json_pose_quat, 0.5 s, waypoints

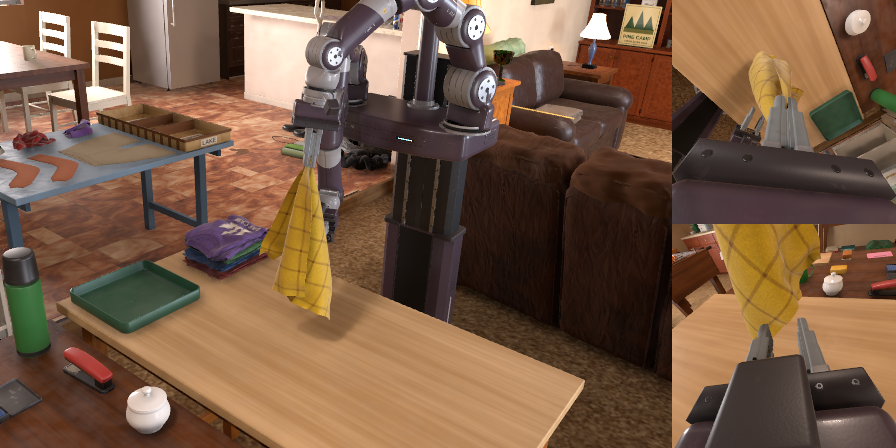R 385 -47 1011, 90 38 -21, 39 -92 -2, 33. L 517 50 1279, 14 -4 -99, 70 -71 12, 2. Base. Camera 1546 858 1711, -75 -53 -40, -60 80 5
{"right": {"position": [0.385, -0.047, 1.011], "rotation": [0.132, -0.763, -0.149, -0.615], "gripper": 0.033}, "left": {"position": [0.517, 0.050, 1.279], "rotation": [0.043, 0.922, 0.379, 0.057], "gripper": 0.002}, "base": [0.000, 0.000, 0.000]}

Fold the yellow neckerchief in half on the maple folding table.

{"right": {"position": [0.385, -0.046, 1.012], "rotation": [0.135, -0.763, -0.147, -0.615]}, "left": {"position": [0.518, 0.050, 1.279], "gripper": 0.000}}
